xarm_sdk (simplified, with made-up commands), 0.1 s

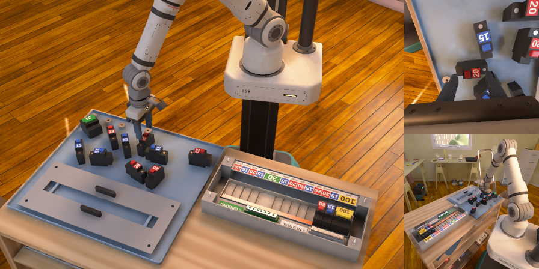R 408 -358 896, 0 0 -100, 96 -28 0, 52. Base. Camera 1563 72 2003, -72 -14 -68, -18 98 -2
arm.set_servo_cartesian([407.9, -358.1, 896.4, -180.0, -0.3, 73.5])
arm.set_gripper_position(399)
base.move(0.0, 0.0, 0.0)

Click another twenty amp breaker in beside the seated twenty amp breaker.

arm.set_servo_cartesian([408.0, -358.2, 886.5, -180.0, -0.3, 73.2])
